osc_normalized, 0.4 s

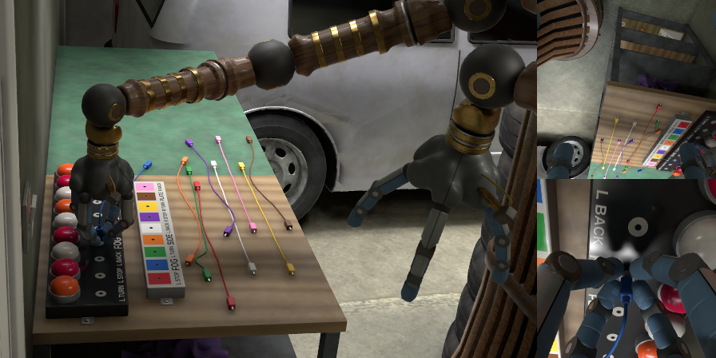R 844 -156 59, 1 -5 -100, 82 -57 4, 16, tips 0 -18 179, 17 1 179, 1 18 179, -18 -1 179. L 394 368 322, 5 -20 -98, 53 83 -15, 195, tips 0 110 179, 110 0 179, 0 -110 179, -110 0 179. Base. Camera 891 1336 885, -23 -88 -42, -97 21 10

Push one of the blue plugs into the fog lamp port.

[-0.003, 0.007, -0.020, 0.000, 0.000, 0.000, 0.98, 0.000, 0.000, 0.000, 0.000, 0.000, 0.000, -0.008, -0.005, -0.005, 0.000, 0.005, -0.006, 0.000, 0.000, 0.000, 0.000, 0.000, 0.000, -1.00, 0.000, 0.000, 0.000, 0.000, 0.000, 0.000, 0.000, 0.000, 0.000, 0.000, 0.000, 0.000, 0.000, 0.000, 0.000]
